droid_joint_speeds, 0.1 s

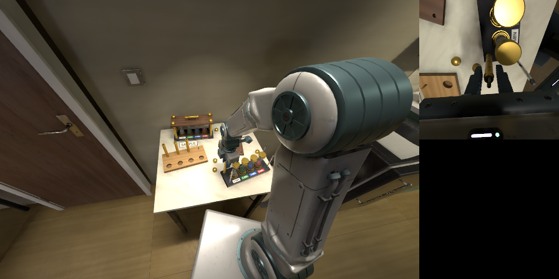R joints -34 13 -7 130 3 36 81, 380 170 113, 0 0 -100, -83 -56 0, 24. Torso joints 503. Base. Head 13 48. Camera 0 168 693, 65 15 -74, 22 -98 0

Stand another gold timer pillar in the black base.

[-0.01, -0.23, -0.02, -0.07, -0.05, 0.29, 0.03, 0.78, 0.001, 0.000, 0.000, 0.00, 0.00, 0.00]
